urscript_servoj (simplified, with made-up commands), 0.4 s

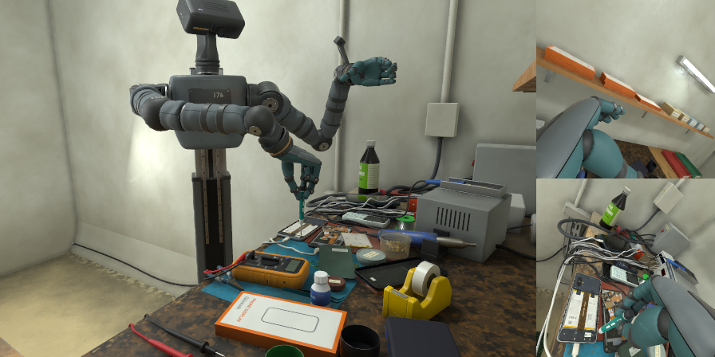R joints 82 -8 -88 50 122 -64 -65, 396 196 123, -6 12 -99, -39 91 13, 0, tips 14 39 124, 24 55 126, 6 53 125, -10 43 56, -22 42 51. L joints -28 48 87 132 88 -63 70, 322 387 411, 79 -56 -24, -61 -76 -23, 96, tips 15 12 123, 21 -106 124, 4 -106 125, -13 -107 122, -28 -104 102. Torso joints 688. Camera 1174 -46 342, -96 20 -22, 20 98 -1
right: servoj([1.4340, -0.1476, -1.5404, 0.8804, 2.1316, -1.1218, -1.1278])
right: rq_move(255)
right: set_thumb([0.014, 0.039, 0.124])
right: set_index([0.024, 0.055, 0.126])
right: set_middle([0.006, 0.053, 0.125])
right: set_ring([-0.010, 0.043, 0.056])
right: set_little([-0.022, 0.042, 0.051])
left: servoj([-0.4858, 0.8354, 1.5134, 2.2973, 1.5313, -1.1073, 1.2270])
left: rq_move(0)
left: set_thumb([0.015, 0.012, 0.123])
left: set_index([0.021, -0.106, 0.124])
left: set_middle([0.004, -0.106, 0.125])
left: set_ring([-0.013, -0.107, 0.122])
left: set_little([-0.028, -0.104, 0.102])
set_torso([0.688])

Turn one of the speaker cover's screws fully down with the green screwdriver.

right: servoj([1.6134, 0.0180, -1.8294, 1.3589, 1.9218, -0.5732, -0.3225])
right: set_thumb([0.015, 0.053, 0.119])
right: set_index([0.022, 0.046, 0.122])
right: set_middle([0.005, 0.047, 0.122])
left: servoj([-0.4859, 0.8309, 1.5116, 2.2957, 1.5324, -1.1057, 1.2210])
set_torso([0.689])
